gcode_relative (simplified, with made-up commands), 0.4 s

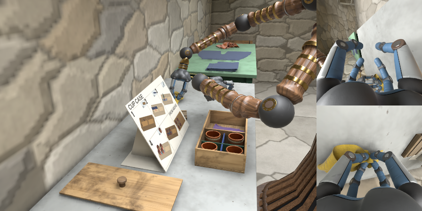R 790 -204 33, 13 39 -91, 45 80 40, 18, tips 0 -16 179, 17 0 179, 0 21 179, -17 0 179. L 491 -60 134, -31 -84 -44, -55 54 -63, 57, tips 0 38 179, 39 0 179, 0 -39 179, -39 0 179. Base. Camera 394 1338 624, 30 -88 -38, -95 -31 -3

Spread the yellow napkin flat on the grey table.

T1 G91 G1 X1.8 Y-4.4 Z-2.7 A0.0 B0.0 C0.0 S0.0
T1 M100 (thumb) 0.0 6.3 -0.2
T1 M100 (index) -5.5 0.1 0.1
T1 M100 (middle) 0.0 -5.0 0.3
T1 M100 (ring) 6.1 -0.4 0.1
T2 G91 G1 X0.0 Y0.0 Z0.0 A0.0 B0.0 C0.0 S57.6
